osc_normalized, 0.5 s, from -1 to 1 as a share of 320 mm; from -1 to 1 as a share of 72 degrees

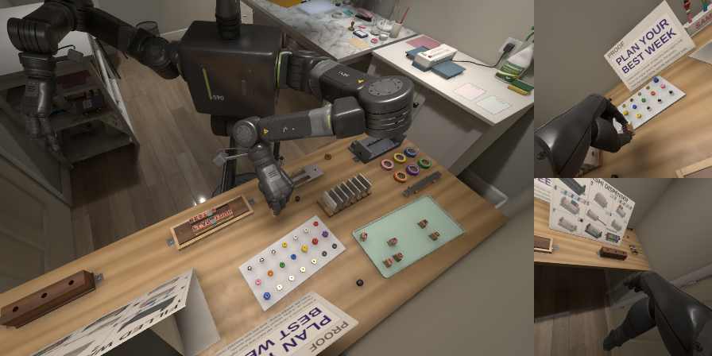R 318 -400 241, 0 0 -100, 100 0 0, 96, tips 15 -12 123, 21 106 124, 4 106 125, -13 107 122, -28 104 102. L 398 188 107, 12 12 -99, -74 -65 -17, 3, tips 15 -34 125, 16 -59 126, 7 -45 63, -10 -42 56, -22 -42 51. Base. Camera 721 218 694, -58 -9 -81, -15 99 0

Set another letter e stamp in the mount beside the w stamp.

[0.000, -0.002, 0.000, 0.000, 0.000, 0.000, -1.00, 0.000, 0.000, 0.000, 0.000, 0.000, 0.000, 0.000, 0.000, 0.000, 0.000, 0.000, 0.000, 0.000, 0.000, 0.000, -0.036, -0.414, -0.016, 0.014, -0.024, -0.024, 1.00, 0.004, -0.001, 0.001, 0.000, 0.000, 0.000, 0.000, 0.000, 0.000, 0.000, 0.000, 0.000, 0.000, 0.000, 0.000, 0.000, 0.000, 0.000]
